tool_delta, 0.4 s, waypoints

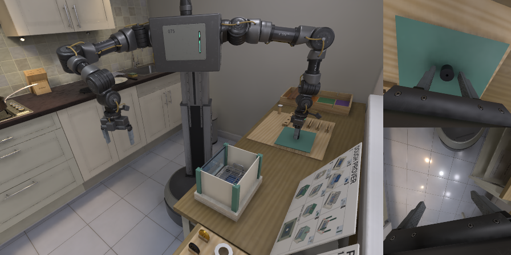R -359 477 800, 0 100 0, 98 0 -18, 110. L 582 630 1031, 0 100 0, -59 0 -81, 54. Base. Camera 1413, -3 47 88, 100 6 0

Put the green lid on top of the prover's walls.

R500500500 L499500502500500500466 B500500500
